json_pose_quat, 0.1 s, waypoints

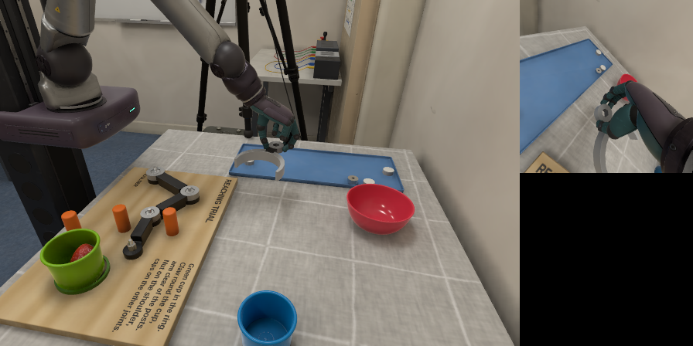R 585 9 149, 0 1 -100, 98 22 0, 29, tips 15 24 124, 25 68 125, 6 68 125, -10 43 56, -22 42 51. Base. Camera 664 -700 498, -14 84 -52, 98 17 1
{"arm": {"position": [0.585, 0.009, 0.149], "rotation": [0.002, -0.626, -0.780, -0.003], "gripper": 0.029, "thumb": [0.015, 0.024, 0.124], "index": [0.025, 0.068, 0.125], "middle": [0.006, 0.068, 0.125], "ring": [-0.010, 0.043, 0.056], "little": [-0.022, 0.042, 0.051]}, "base": [0.000, 0.000, 0.000]}

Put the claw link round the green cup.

{"arm": {"position": [0.508, -0.082, 0.149], "rotation": [0.004, -0.678, -0.735, 0.001], "gripper": 0.015, "thumb": [0.019, 0.059, 0.111], "index": [0.022, 0.052, 0.120], "middle": [0.005, 0.051, 0.118], "ring": [-0.011, 0.043, 0.055], "little": [-0.021, 0.041, 0.052]}}
